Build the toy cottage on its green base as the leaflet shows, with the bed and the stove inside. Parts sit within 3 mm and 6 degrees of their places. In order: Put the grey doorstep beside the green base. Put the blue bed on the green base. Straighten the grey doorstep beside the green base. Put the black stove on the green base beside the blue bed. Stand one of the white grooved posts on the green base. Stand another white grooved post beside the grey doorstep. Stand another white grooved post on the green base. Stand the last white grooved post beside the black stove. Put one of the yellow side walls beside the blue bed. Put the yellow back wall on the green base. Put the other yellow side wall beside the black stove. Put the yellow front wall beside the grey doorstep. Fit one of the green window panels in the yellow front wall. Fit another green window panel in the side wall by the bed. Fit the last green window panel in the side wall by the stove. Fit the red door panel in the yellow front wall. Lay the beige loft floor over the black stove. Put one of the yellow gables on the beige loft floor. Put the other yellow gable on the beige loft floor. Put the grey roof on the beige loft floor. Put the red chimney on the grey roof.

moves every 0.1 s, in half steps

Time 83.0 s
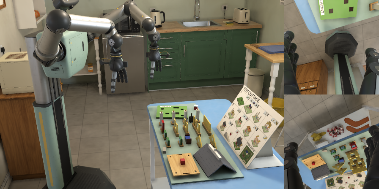C522 R463642632500600500526500597126t500425645i523574647m500574647r477574647e407550586 L515658721499600501474500403126t500576645i523426647m500426647r477426647e477563781

R498498502 L498498502
R498494502 L498494502
R498482502e504484501 L498482502e503486496
R498466500e504468501 L498466500e503468494
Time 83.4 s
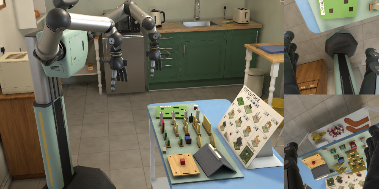C522 R463640632500600501526500597126t500425645i523574647m500574647r477574647e407549586 L515655721499600501474500403126t500576645i523426647m500426647r477426647e477562781

R498454500e504458503 L496452499e501458494
R496448501e502458502 L496448501e499456496
R496452501e504458503 L498452502e501460496
R498458502e504460503 L498458502e503462494
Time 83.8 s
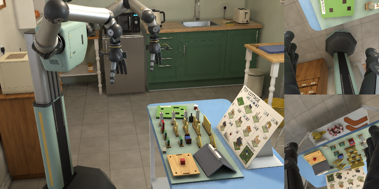C522 R463629632500600500526500597126t500425645i523574647m500574647r477574647e406539586 L515645721499600501474500403126t500576645i523426647m500426647r477426647e476552781

R500462500e506462503 L498462500e503462494
R498460500e506462501 L498460500e503462494
R496458501e504460501 L498458502e503460496
R496458501e504458503 L498458502e503460496
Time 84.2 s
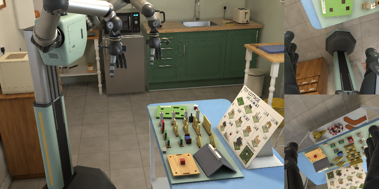C522 R463621632500600501526500597126t500425645i523574647m500574647r477574647e406531586 L515636721499600501474500403126t500576645i523426647m500426647r477426647e476543781

R498466502e508462501 L496466501e505466495
R498482502e508476501 L498482502e505480495
Re506494501
hold
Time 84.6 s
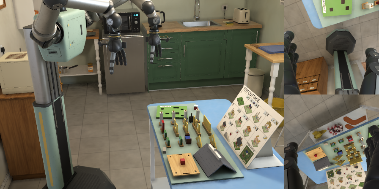C522 R463618632500600500526500597126t500425645i523574647m500574647r477574647e407525586 L515633721499600501474500403126t500576645i523426647m500426647r477426647e477538781

hold
L496496499
hold
B502498499
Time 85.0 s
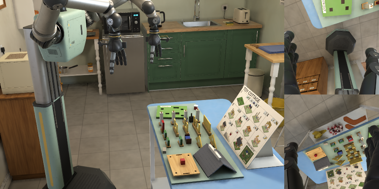C522 R463617632500600500526500597126t500425645i523574647m500574647r477574647e407525586 L515633721499600501474500403126t500576645i523426647m500426647r477426647e477538781

B508493495
B515486490
B522480486
B529474482
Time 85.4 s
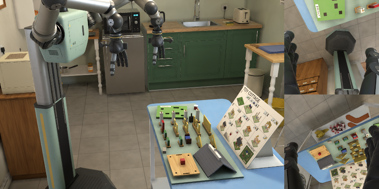C522 R466617621500600500529500596126t500425645i523574647m500574647r477574647e408525579 L521633709499600500471500404126t500576645i523426647m500426647r477426647e483538771

B535469478
B539464476
B543460473
B545457470
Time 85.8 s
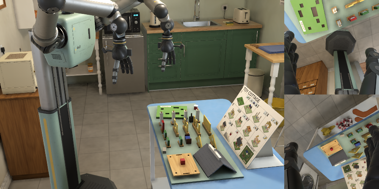C522 R472617593500600500536500593126t500425645i523574647m500574647r477574647e410525557 L533633676499600500463500407126t500576645i523426647m500426647r477426647e499538743

B548455468
B550453468
B550453468
B549453468
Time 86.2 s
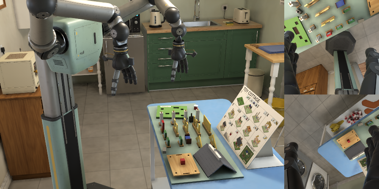C522 R475618557500600501546500589126t500425645i523574647m500574647r477574647e410525528 L544633633499600501454500411126t500576645i523426647m500426647r477426647e517538705

B547456469
B544459471
B542462473
B538465476
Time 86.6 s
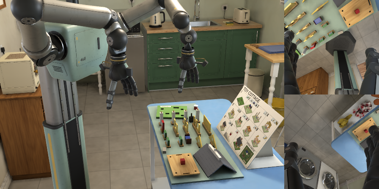C522 R474617526500600501553499585126t500425645i523574647m500574647r477574647e408525502 L550633596500600501447501415126t500576645i523426647m500426647r477426647e530538669

B532470480
B526475483
B521481487
B513489491
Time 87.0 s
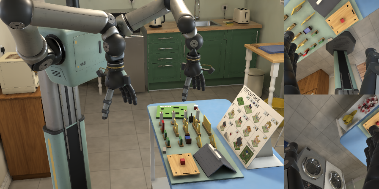C522 R474618508500600501557499582126t500425645i523574647m500574647r477574647e405525486 L552633575500600501443501418126t500576645i523426647m500426647r477426647e536538646

B506495496
hold
hold
R500498502
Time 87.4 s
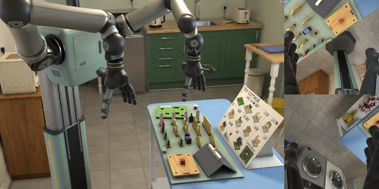C522 R473617509500600500557500582126t500425645i523574647m500574647r477574647e405525484 L552633575500600501443500418126t500576645i523426647m500426647r477426647e537538644

hold
hold
hold
hold
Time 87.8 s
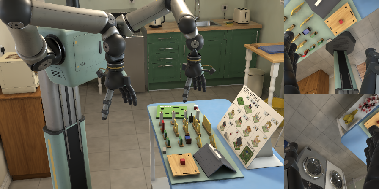C522 R474618508500600501557500582126t500425645i523574647m500574647r477574647e405525484 L553633574499600501443500418126t500576645i523426647m500426647r477426647e537538643

hold
hold
Li500497499r500497499
Li500488494r500488494
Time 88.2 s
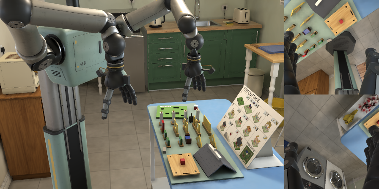C522 R474617508500600500557500582126t500425645i523574647m500574647r477574647e405525484 L553633574500600501443500418126t500576645i523425646m500426647r477425646e537538643

Li500482490r500482490
Li500481489r500481489
Li500486491r500486491
Li500489493r500489493
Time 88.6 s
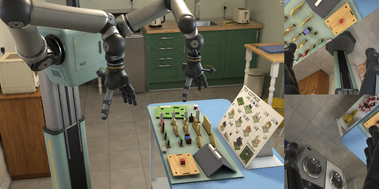C522 R474617508500600501557500582126t500425645i523574647m500574647r477574647e405525484 L553633574500600501443500418126t500576645i523405635m500426647r477405635e537538643

Li500492493r500492493
Li500494495r500494495
R498500500 Lt500499500m500501500
R499500492 L495498503500496500500t500495500m500505500
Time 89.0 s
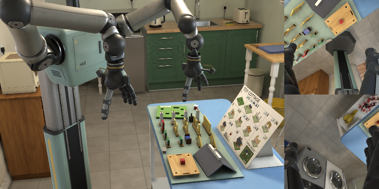C522 R474618508500600501557500582126t500425645i523574647m500574647r477574647e405525484 L553633574500600501443500418126t500575645i523398629m500427647r477398629e537538643

R501498480 L493498505500488500500t500492500m500508500
R502498464 L484512512500472500500t500490500m500510500
R502498448 L475532520500454500500t500489500m500510500
R504498438 L468552525502438498500t500491500m500511500
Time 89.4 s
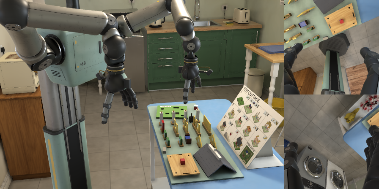C522 R475617498500600501557499582126t500425645i523574647m500574647r477574647e404527483 L549638577500600501466501406107t500564645i523397629m500439647r477397629e538541646

R506498438 L463564529502428498500t500492500m500511500
R504500450 L461570530502426500500t500494500m500511500
R501500466 L460570532502424500500t500494500m500511500e517544511
R500498486 L463568531502426500500t500494499m500511500e513542506
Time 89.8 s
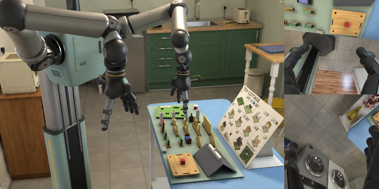C522 R476618489500600501557499582126t500425645i523574647m500574647r477574647e403528482 L541653583499600503521503402087t500557646i523397629m500452647r477397629e542550649

L460572532502424500500t500493499m500511500e513548506
L460574532502424502500t500492499m500512500e513554508
R498498502 L463574531500424502500t500491500m500512500e511554510
L463574529500426502500t500491500m500512500
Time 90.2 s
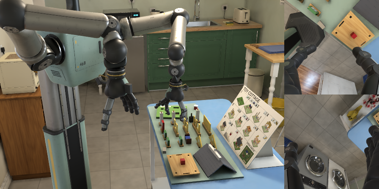C522 R476618488500600501557500582126t500425645i523574647m500574647r477574647e403528482 L533669590497600503571504429065t500548645i523397629m500465647r477397629e545561652

L463576531502426502500t500491500m500511500
L465576529502428502500t500491500m500505500
L465572527500432502500t500491500m500505500
L468564525500442502500t500490500
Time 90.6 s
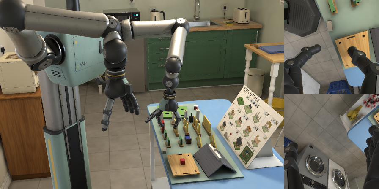C522 R476618488500600501557499582126t500425645i523574647m500574647r477574647e403528482 L525686596494600501597506475048t500539645i523397629m500473647r477397629e546574655

L477550521500456500500t500489500
R498498502 L486536512500472500500t500498500m500504499
L493526507500486500500t500491498i500503503m500515495r500503503e499514492
L496514501t500498500i500500501m500499500r500500501
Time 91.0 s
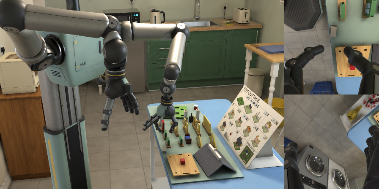C522 R476618488500600501557500582126t500425645i523574647m500574647r477574647e403528482 L522694598494600501600506493031t500531645i523398630m500482645r477398630e546580656

Lt500495500m500496501
L498498502500500500500i500499499r500499499
hold
hold
Lt500499500i500498498r500498498
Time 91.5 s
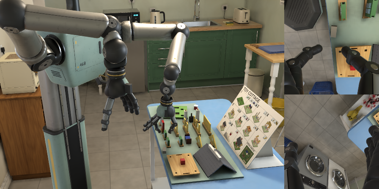C522 R476617488500600501557500582126t500425645i523574647m500574647r477574647e403528482 L522694598494600501600506493035t500528645i523399631m500475647r477399631e546580656

R498498502
R497498504
hold
L498496502
hold
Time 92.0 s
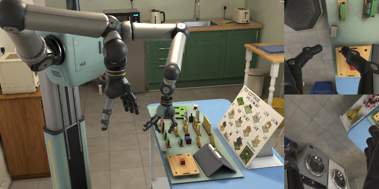C522 R476617489500600501557500582126t500425645i523574647m500574647r477574647e403528482 L522693598494600501600506493035t500527645i523399631m500475647r477399631e546580656

hold
L498502500
L498510500
L498542500
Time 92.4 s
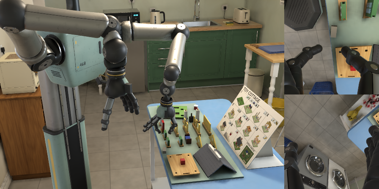C522 R476617489500600501557500582126t500425645i523574647m500574647r477574647e403528482 L522695598494600501600506493035t500527645i523399631m500475647r477399631e546581655

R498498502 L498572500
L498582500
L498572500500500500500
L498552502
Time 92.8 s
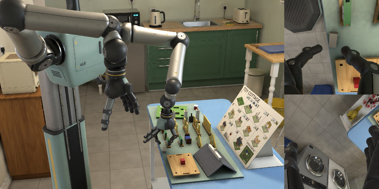C522 R476617489500600501557500582126t500425645i523574647m500574647r477574647e403528482 L522712597493600501599507493035t500527645i523399631m500475647r477399631e545591651

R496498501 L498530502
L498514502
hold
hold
